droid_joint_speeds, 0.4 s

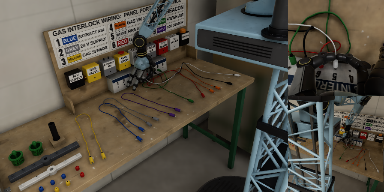R joints 27 85 33 81 -73 40 -43, 760 -78 25, -1 -8 -100, 5 100 -8, 0, tips 0 -12 157, 30 126 155, 0 10 159, -30 126 155. Torso joints 830. Base. Camera -261 834 757, 65 -55 -53, -69 -72 -9

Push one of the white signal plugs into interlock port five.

[0.02, -0.02, 0.04, 0.04, -0.03, 0.03, 0.03, 1.00, 0.000, 0.000, 0.000, 0.000, 0.000, 0.000, 0.000, 0.000, 0.000, 0.000, 0.000, 0.000, -0.003, 0.000, 0.000, 0.000]
